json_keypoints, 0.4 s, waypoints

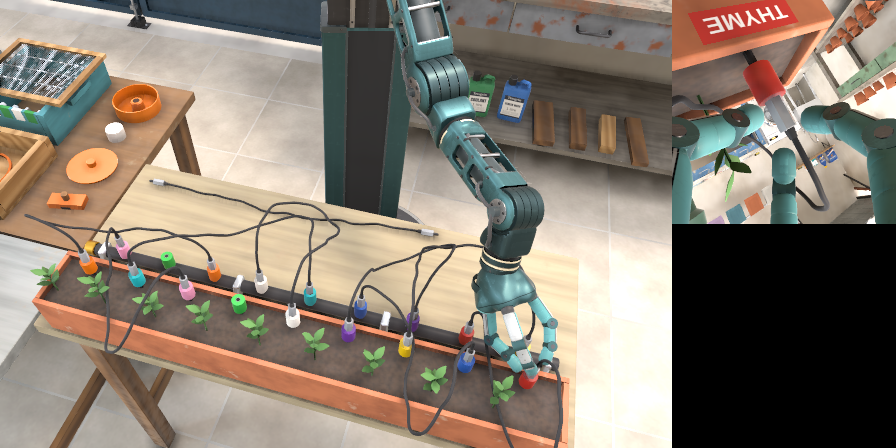R 715 223 161, 76 34 -55, 28 59 76, 31, tips 0 -25 153, 20 11 152, -20 12 152. Base. Camera 1106 -78 982, -63 0 -78, 0 100 0
{"arm": {"points": [623.6, 182.2, 226.8, 708.2, 208.3, 141.9, 722.3, 238.4, 180.4], "thumb": [0.0, -25.3, 152.9], "index": [19.7, 11.4, 152.3], "middle": [-20.0, 11.5, 152.0]}, "base": [0.0, 0.0, 0.000]}

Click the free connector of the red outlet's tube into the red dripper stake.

{"arm": {"points": [620.1, 180.4, 228.4, 704.9, 207.1, 144.2, 718.5, 235.9, 181.0], "thumb": [0.0, -23.3, 151.9], "index": [19.6, 11.7, 152.4], "middle": [-19.0, 11.5, 152.0]}}
